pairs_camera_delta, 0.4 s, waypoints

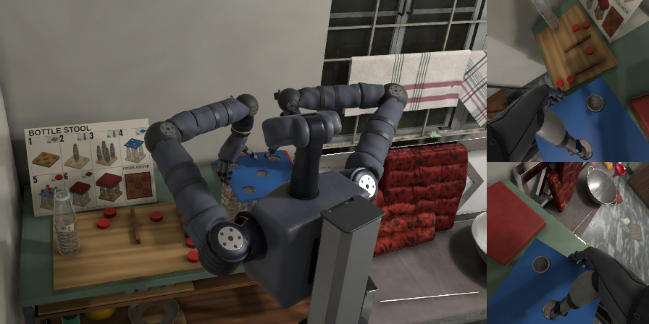R 125 -5 1866, -49 80 34, 82 30 48, 96, tips 15 -12 123, 21 106 124, 4 107 125, -12 107 122, -28 104 102. L -12 18 1819, 37 66 65, 82 -56 10, 96, tips 15 12 123, 21 -105 124, 4 -107 125, -12 -106 121, -28 -105 102. Base. Camera 1255, 5 -85 -53

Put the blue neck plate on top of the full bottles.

R: position x=-9 y=+12 z=+5 rotation rx=-1.0 ry=-0.9 rz=+2.2 grip=-7 thumb thumb_x=+0 thumb_y=+0 thumb_z=+0 index index_x=+0 index_y=-10 index_z=+3 middle middle_x=+0 middle_y=-24 middle_z=+1 ring ring_x=+1 ring_y=-13 ring_z=+3 | L: position x=+11 y=+8 z=+9 rotation rx=+0.6 ry=+0.6 rz=-1.8 grip=-8 thumb thumb_x=+0 thumb_y=+0 thumb_z=+0 index index_x=-1 index_y=+13 index_z=+4 middle middle_x=-1 middle_y=+22 middle_z=+2 ring ring_x=-1 ring_y=+11 ring_z=+2 little little_x=+0 little_y=+0 little_z=+0 | base forward=+0 left=+0 turn_left=+0.0
